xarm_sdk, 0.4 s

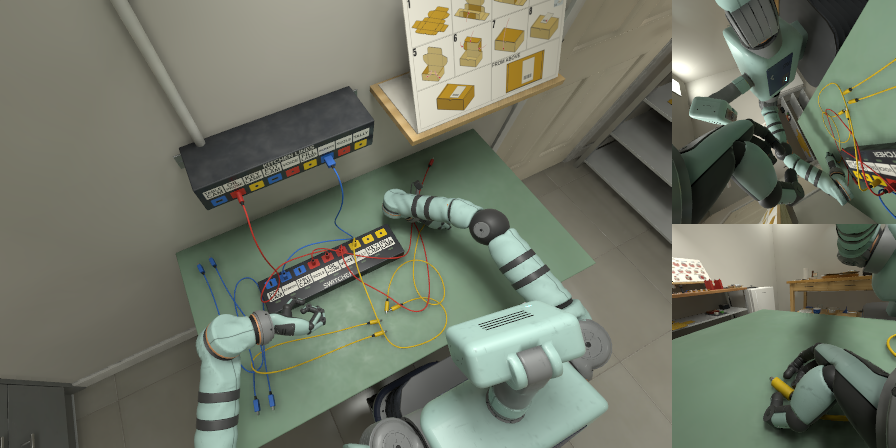R 593 -258 810, 15 -73 -67, -98 -20 0, 13, tips 14 21 91, 14 58 91, 5 36 62. L 451 254 1076, 56 -66 -50, 77 64 0, 13, tips 14 -21 91, 15 -57 92, 5 -37 63. Base. Camera 244 268 1806, 43 -18 -88, -43 -90 -3
right.set_servo_cartesian([593.3, -257.7, 809.7, 179.8, -48.3, -78.5])
right.set_gripper_position(136)
right.move_thumb(14.4, 21.4, 90.5)
right.move_index(14.2, 57.6, 91.4)
right.move_middle(5.5, 36.2, 62.4)
left.set_servo_cartesian([450.9, 254.1, 1075.5, 179.6, 60.1, 129.7])
left.set_gripper_position(136)
left.move_thumb(14.1, -21.4, 90.5)
left.move_index(14.6, -56.9, 91.8)
left.move_middle(5.1, -36.9, 62.9)
base.move(0.0, 0.0, 0.0)

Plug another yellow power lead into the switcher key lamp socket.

right.set_servo_cartesian([593.4, -257.5, 809.8, 179.9, -48.2, -78.5])
right.set_gripper_position(111)
right.move_thumb(14.4, 24.4, 90.5)
right.move_index(14.2, 54.6, 91.4)
right.move_middle(5.5, 36.2, 62.6)
left.set_servo_cartesian([451.1, 253.8, 1075.5, 179.4, 60.1, 129.5])
left.set_gripper_position(142)
left.move_thumb(13.7, -21.2, 90.4)
left.move_index(14.4, -56.4, 91.8)
left.move_middle(5.0, -37.0, 63.6)
base.move(0.0, 0.1, 0.0)
